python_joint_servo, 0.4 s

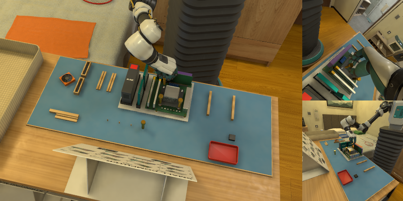R joints 25 29 91 69 -107 -68, 459 -293 127, 0 2 -100, 10 99 2, 11, tips 15 34 125, 24 60 125, 6 59 125, -10 42 57, -22 41 52. Torso joints 454. Base. Camera 1211 -505 1113, -54 12 -83, 15 99 5
arm.servo_j([0.439, 0.503, 1.593, 1.205, -1.859, -1.193])
arm.gripper.move(0.011)
arm.move_thumb(0.015, 0.034, 0.125)
arm.move_index(0.024, 0.060, 0.125)
arm.move_middle(0.006, 0.059, 0.125)
arm.move_ring(-0.010, 0.042, 0.057)
arm.move_little(-0.022, 0.041, 0.052)
torso.move(0.454)
base.move(0.000, 0.000, 0.000)

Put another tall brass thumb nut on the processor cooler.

arm.servo_j([0.443, 0.470, 1.547, 1.167, -1.885, -1.271])
arm.gripper.move(0.000)
arm.move_thumb(0.016, 0.040, 0.123)
arm.move_index(0.024, 0.057, 0.124)
arm.move_middle(0.006, 0.056, 0.123)
arm.move_ring(-0.010, 0.041, 0.058)
arm.move_little(-0.021, 0.041, 0.053)
